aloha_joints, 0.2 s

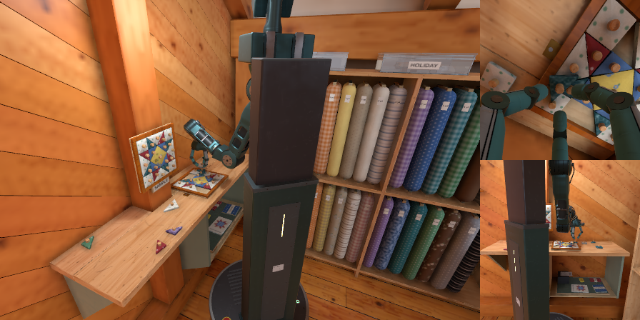R joints -42 18 102 -41 -105 -119, 424 214 74, 0 0 -100, -82 58 0, 34, tips 0 -26 152, 22 13 153, -22 13 153. Torso joints 682. Base. Camera -746 324 635, 87 -25 -42, -27 -96 1
[-0.731, 0.316, 1.784, -0.711, -1.834, -2.082, 0.23, 0.000, -0.026, 0.152, 0.022, 0.013, 0.153, -0.022, 0.013, 0.153, 0.682, 0.000, 0.000, 0.000]

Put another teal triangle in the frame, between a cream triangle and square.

[-0.727, 0.306, 1.731, -0.701, -1.791, -2.048, 0.14, 0.000, -0.018, 0.152, 0.014, 0.008, 0.153, -0.014, 0.009, 0.153, 0.682, 0.000, 0.000, 0.000]
